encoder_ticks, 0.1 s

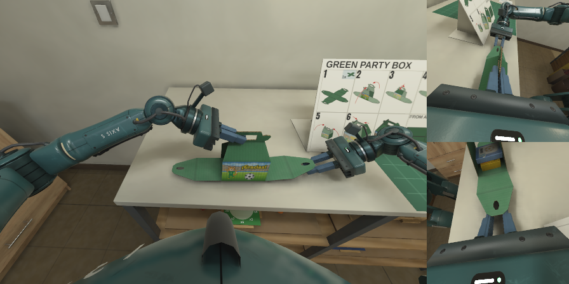R joints 34 67 -43 88 -53 76 -89, 428 -286 881, -2 82 -57, 100 2 0, 20. L joints 61 35 -65 109 -82 44 -31, 424 -58 1004, 3 -91 -42, -100 -3 0, 3. Torso joints 370. Base. Head 2 45. Camera 111 3 1300, 71 2 -71, 3 -100 0
2438,2808,1559,3047,1442,2912,1040,20,2741,2445,1312,3293,1119,2554,1696,3,370,0,0,2048,2069,2560

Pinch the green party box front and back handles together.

2438,2807,1559,3046,1442,2912,1040,20,2721,2447,1306,3287,1114,2545,1676,3,370,0,0,2048,2069,2560
